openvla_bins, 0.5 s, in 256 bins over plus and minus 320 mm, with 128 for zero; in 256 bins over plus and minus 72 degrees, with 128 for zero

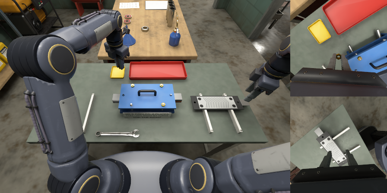R 429 -10 539, 0 57 82, -50 71 -50, 45. L -129 -159 674, 0 58 82, 81 48 -34, 16. Base. Head 0 55. Camera 1453, 0 -57 -82

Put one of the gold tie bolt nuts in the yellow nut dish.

128 128 128 128 128 128 104 115 111 174 128 167 184 0 128 128 128 128 128
